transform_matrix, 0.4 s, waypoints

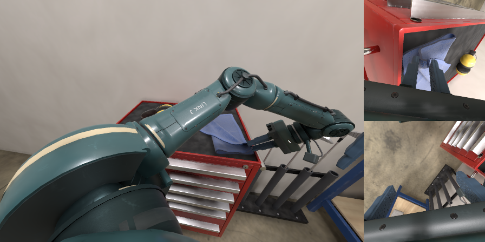R 401 -38 1159, 0 0 -100, 0 100 0, 110. L 496 193 1007, -38 62 -69, -48 51 72, 21. Camera 80 73 1337, 48 69 -54, 82 -57 0
right matrix: -1.000 -0.001 0.001 0.401 -0.001 1.000 0.001 -0.038 -0.001 0.001 -1.000 1.159; gripper: 0.110
left matrix: -0.792 -0.479 -0.379 0.496 -0.601 0.505 0.619 0.193 -0.105 0.718 -0.688 1.007; gripper: 0.021

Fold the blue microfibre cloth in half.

right matrix: -1.000 -0.001 0.000 0.401 -0.001 1.000 0.001 -0.038 0.000 0.001 -1.000 1.158
left matrix: -0.779 -0.501 -0.376 0.507 -0.614 0.491 0.618 0.184 -0.125 0.712 -0.691 1.054; gripper: 0.024
